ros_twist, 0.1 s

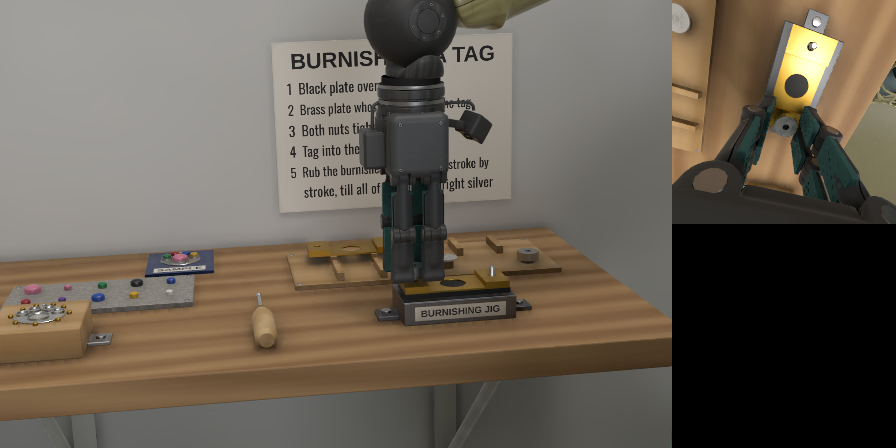R 563 -39 59, 0 0 -100, -87 49 0, 30. Camera -155 589 334, 78 -58 -24, -60 -80 -3

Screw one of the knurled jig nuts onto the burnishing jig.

twist: {linear: {x: 0.002, y: 0.000, z: 0.006}, angular: {x: 0.00, y: 0.00, z: 2.03}}
gripper: {position: 0.030}
